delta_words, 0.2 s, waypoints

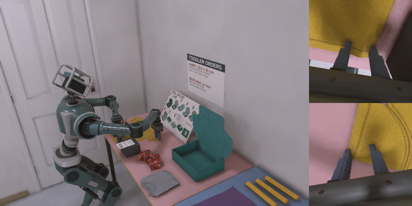R -54 1041 1684, 1 100 0, -46 0 89, 33. L -337 1041 1631, -1 100 0, 48 0 -88, 34. Base. Camera 1055, -3 41 91, 100 8 0

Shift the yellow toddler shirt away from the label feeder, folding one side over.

R down 4 near 1 tipaway 0 close 1 L down 3 close 1 B500500500
